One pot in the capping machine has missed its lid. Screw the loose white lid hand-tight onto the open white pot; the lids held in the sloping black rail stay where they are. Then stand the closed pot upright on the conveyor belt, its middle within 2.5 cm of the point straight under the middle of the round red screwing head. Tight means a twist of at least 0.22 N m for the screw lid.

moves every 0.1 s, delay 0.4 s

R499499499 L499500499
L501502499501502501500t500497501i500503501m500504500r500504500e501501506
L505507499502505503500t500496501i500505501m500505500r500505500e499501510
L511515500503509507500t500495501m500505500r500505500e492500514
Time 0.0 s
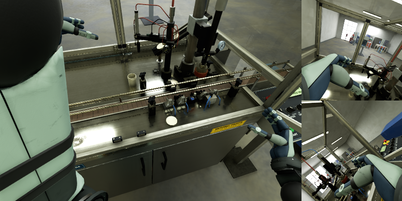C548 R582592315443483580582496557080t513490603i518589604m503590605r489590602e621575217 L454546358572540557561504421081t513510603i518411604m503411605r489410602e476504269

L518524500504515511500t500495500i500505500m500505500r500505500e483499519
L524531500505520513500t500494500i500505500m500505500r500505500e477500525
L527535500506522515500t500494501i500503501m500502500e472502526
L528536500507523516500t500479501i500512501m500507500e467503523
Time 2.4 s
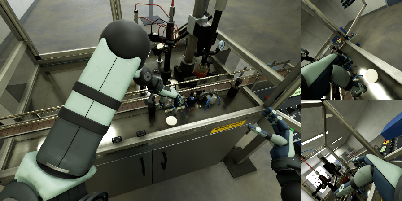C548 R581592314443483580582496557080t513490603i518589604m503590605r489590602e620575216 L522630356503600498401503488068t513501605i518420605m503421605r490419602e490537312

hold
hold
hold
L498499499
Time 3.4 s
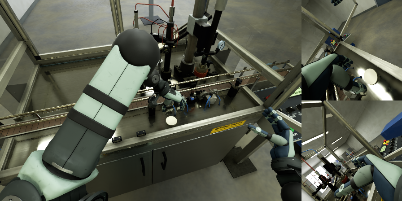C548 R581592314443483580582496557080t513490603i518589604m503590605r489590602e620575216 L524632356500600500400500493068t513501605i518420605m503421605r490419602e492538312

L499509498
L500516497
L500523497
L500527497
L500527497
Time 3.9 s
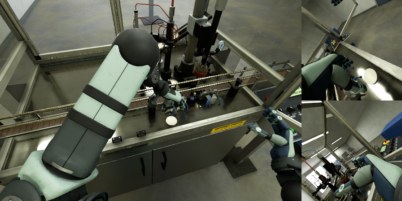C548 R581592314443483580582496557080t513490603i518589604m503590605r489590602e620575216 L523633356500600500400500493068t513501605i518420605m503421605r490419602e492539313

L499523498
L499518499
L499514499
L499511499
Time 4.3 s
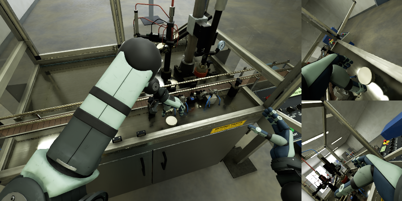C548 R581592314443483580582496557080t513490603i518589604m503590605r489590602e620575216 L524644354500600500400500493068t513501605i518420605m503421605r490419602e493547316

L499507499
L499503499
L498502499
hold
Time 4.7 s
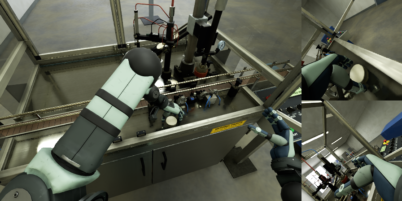C548 R581592314443483580582496557080t513490603i518589604m503590605r489590602e620575216 L524652354500600500400500493068t513501605i518420605m503421605r490419602e494552318

Lm500499500
hold
Lt500499500i500501500m500502500r500502500
L498501500t500496500i500505500m500505500r500505500
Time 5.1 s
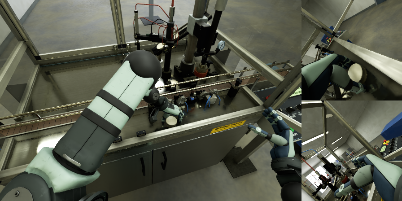C548 R581592315443483580582496557080t513490603i518589604m503590605r489590602e620575217 L524653354500600500400500493068t512501605i518420605m503421605r490419602e494552319

hold
L498500500t500495500i500505500m500505500r500505500
Lt500495500i500505500m500505500r500505500
Lt500495500i500505500m500505500r500505500
Lt500494500i500505500m500505500r500505500
Lt500494500i500505500m500505500r500505500
Lt500494500i500505500m500505500r500505500
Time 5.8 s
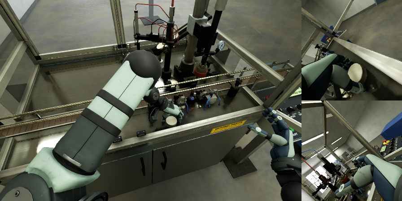C548 R581592314443483580582496557080t513490603i518589604m503590605r489590602e621575216 L524653354500600500400500493061t513499604i518426605m503425605r490425602e494552318

Lt500494500i500505500m500505500r500505500
Lt500499500i500500499m500502500r500505500
L498495500t500494500i500502500m500500501
L497488501t500489500i500504500m500501500e501494497
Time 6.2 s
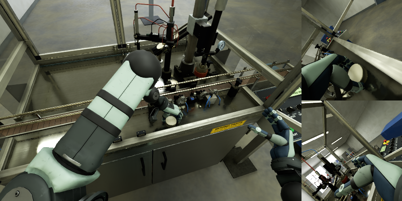C548 R581592314443483580582496557080t513490603i518589604m503590605r489590602e620575216 L524653354500600500400500493052t513496604i518431605m503431605r490431602e494552318

L495475503e499486495
L494465504i500507500m500504499r500501500e496480494
L493458506
L493455507500499500500
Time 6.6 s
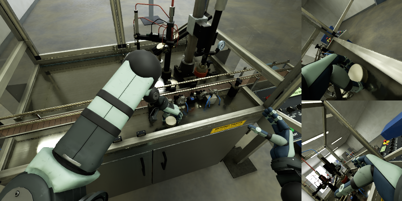C548 R581592314443483580582496557080t513490603i518589604m503590605r489590602e620575216 L524652354500600500400500493051t513495604i518432605m503432605r490436602e494552318

L489454512500496500500t501491500
L485457517500492500500
L479465524500486500500
L474473531500479500500
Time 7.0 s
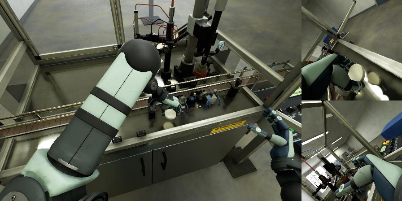C548 R581593314443483580582496557080t513490603i518589604m503590605r489590602e620575216 L522636357500600500400500492049t512493604i518432606m503432605r490437602e491540314

L470480536499475500500
L468484538500473500500
L468486538500472500500
L468488538500472500500
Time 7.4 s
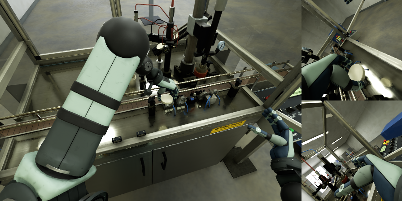C548 R581593314443483580582496557080t513490603i518589604m503590605r489590602e620575217 L514619366500600500403500475049t513494605i518432606m503432605r490437602e484531312

L469491538500472500500
L468496539500471500500
L467503539501472501500
L467508539501472501500
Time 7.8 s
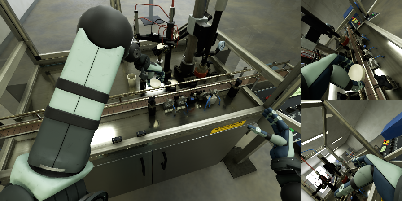C548 R581593314443483580582496557080t513490603i518589604m503590605r489590602e621575216 L501612383500600499421500438049t513494605i518432606m503432605r490437602e478529313

L468510539500472500500
L469510538500473500500
L470510535500474500500
L474508531501477501500
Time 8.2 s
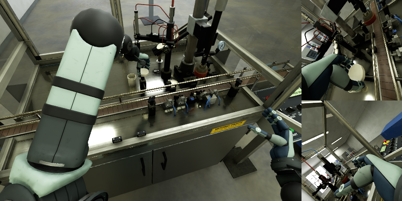C548 R581593314443483580582496557080t513490603i518589604m503590605r489590602e621575216 L487611401500600500455500411049t513494605i518432606m503432605r490437602e474534319

L482505521501484501500
L489503511500491500500
L494501504501496500500
hold
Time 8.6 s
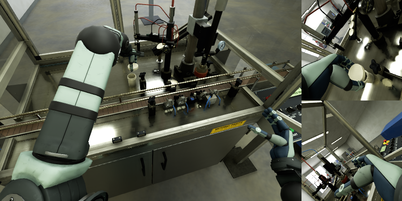C548 R581593314443483580582496557080t513490603i518589604m503590605r489590602e621575216 L474616418501600499495499400049t513494605i518432606m503432605r490437602e470546326

hold
hold
hold
hold
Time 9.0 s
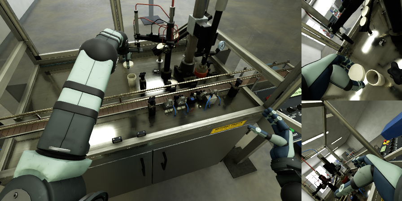C548 R581593314443483580582496557080t513490603i518589604m503590605r489590602e621575216 L470617423500600500507500400049t513494605i518432606m503432605r490437602e468550328

L500500498
L501499497
hold
L500499498
hold
